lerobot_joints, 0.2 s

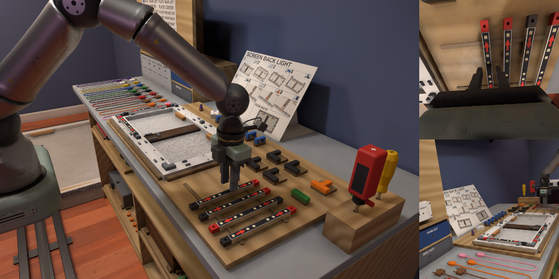R joints 35 40 3 90 -2 50 -31, 519 -313 62, 0 0 -100, 0 -100 0, 30. Torso joints 453. Camera 133 -839 502, 47 76 -44, 85 -53 0
{"j1.pos": 35.4, "j2.pos": 40.2, "j3.pos": 3.1, "j4.pos": 90.2, "j5.pos": -2.4, "j6.pos": 49.9, "j7.pos": -31.3, "grip.pos": 27, "t1.pos": 452.9}

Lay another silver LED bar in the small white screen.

{"j1.pos": 35.4, "j2.pos": 40.6, "j3.pos": 3.0, "j4.pos": 90.3, "j5.pos": -2.4, "j6.pos": 49.4, "j7.pos": -31.3, "grip.pos": 27, "t1.pos": 452.9}
